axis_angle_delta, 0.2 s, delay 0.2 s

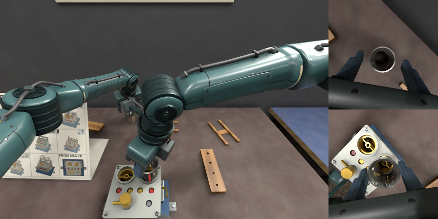R 336 44 184, 10 19 -98, 87 -49 0, 57. L 697 174 92, 35 20 -91, 50 -86 0, 72. Base. Head 0 37. Camera 116 0 516, 80 0 -60, 0 -100 0

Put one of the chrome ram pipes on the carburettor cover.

right position: 0.2 0.1 -0.8; gripper: 5.1
left position: 0.0 0.0 0.0
base: 0.0 0.0 0.0
